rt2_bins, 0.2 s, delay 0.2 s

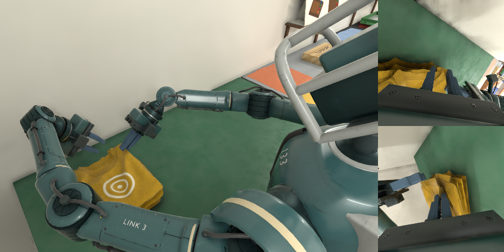R 570 184 87, 7 78 -62, -6 -62 -79, 4. L 628 250 95, 8 -59 -80, 11 -80 59, 26. Base. Camera -24 410 638, 61 -50 -62, -65 -76 -1

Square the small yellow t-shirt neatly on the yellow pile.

0 127 128 129 129 127 130 252 128 128 126 128 128 128 180 128 128 128
